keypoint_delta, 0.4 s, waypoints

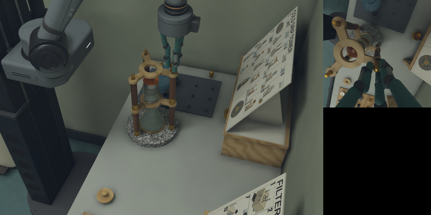R 38 762 936, -1 100 1, 72 0 69, 19. Camera 1852, 0 72 70, 100 0 0

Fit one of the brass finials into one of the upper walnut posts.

R499507501507499502497499493
